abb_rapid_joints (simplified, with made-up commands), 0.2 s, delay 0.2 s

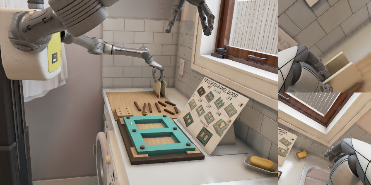R joints 79 74 -38 94 -104 96 -141, 626 -315 528, 0 0 -100, 99 -11 0, 104, tips 9 -10 133, 25 112 135, 7 113 135, -11 113 131. L joints 30 66 -29 68 67 -48 9, 679 665 122, 0 0 -100, -99 -12 0, 12, tips 16 -36 134, 25 -64 135, 6 -65 135, -11 -66 132. Torso joints 914. Base. Camera 423 -1147 560, 7 96 -28, 100 -6 5
T_ROB_R: MoveAbsJ [79.2,74.4,-37.7,93.5,-104.2,95.6,-140.7], v10, fine, tool0;
T_ROB_R: g_MoveTo 103.7;
T_ROB_R: Set_thumb [8.8,-9.9,133.1];
T_ROB_R: Set_index [24.9,112.2,134.9];
T_ROB_R: Set_middle [6.5,112.7,135.3];
T_ROB_R: Set_ring [-11.4,113.1,131.3];
T_ROB_L: MoveAbsJ [30.2,66.0,-28.7,68.1,66.9,-47.6,8.5], v10, fine, tool0;
T_ROB_L: g_MoveTo 12.1;
T_ROB_L: Set_thumb [16.2,-36.3,134.3];
T_ROB_L: Set_index [24.6,-64.5,135.0];
T_ROB_L: Set_middle [6.2,-64.7,135.1];
T_ROB_L: Set_ring [-11.4,-65.7,131.6];
Set_torso [914.1];
Set_base [0.0,0.0,0.0];

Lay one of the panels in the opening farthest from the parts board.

T_ROB_L: MoveAbsJ [30.3,66.0,-28.8,68.0,66.9,-47.6,8.4], v10, fine, tool0;
T_ROB_L: g_MoveTo 2.8;
T_ROB_L: Set_thumb [17.2,-40.8,134.3];
T_ROB_L: Set_index [24.6,-60.5,135.0];
T_ROB_L: Set_middle [6.2,-59.7,135.2];
T_ROB_L: Set_ring [-11.4,-59.3,131.7];
